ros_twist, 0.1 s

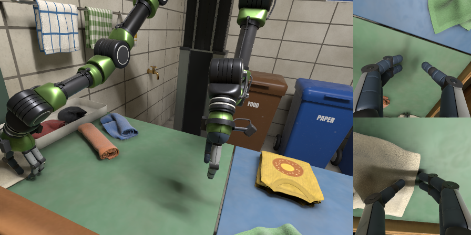R 711 -315 819, 0 1 -100, -24 97 1, 28, tips 0 -23 145, 12 22 146, -12 22 147. L 586 224 950, 0 0 -100, 98 20 0, 39, tips 0 29 145, 12 -28 147, -12 -28 147. Base. Camera 1011 264 1273, -86 -29 -43, -36 93 8

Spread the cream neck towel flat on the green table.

right_twist: {linear: {x: 0.000, y: 0.000, z: 0.000}, angular: {x: 0.00, y: 0.00, z: 0.00}}
right_gripper: {position: 0.026}
right_thumb: {thumb_x: 0.000, thumb_y: 0.022, thumb_z: 0.003}
right_index: {index_x: 0.000, index_y: -0.024, index_z: 0.000}
right_middle: {middle_x: 0.000, middle_y: -0.024, middle_z: 0.000}
left_twist: {linear: {x: 0.000, y: 0.000, z: 0.000}, angular: {x: 0.00, y: 0.00, z: 0.00}}
left_gripper: {position: 0.039}
left_thumb: {thumb_x: 0.000, thumb_y: 0.000, thumb_z: 0.000}
left_index: {index_x: 0.000, index_y: 0.000, index_z: 0.000}
left_middle: {middle_x: 0.000, middle_y: 0.000, middle_z: 0.000}
cmd_vel: {linear: {x: 0.000, y: 0.000}, angular: {z: 0.00}}
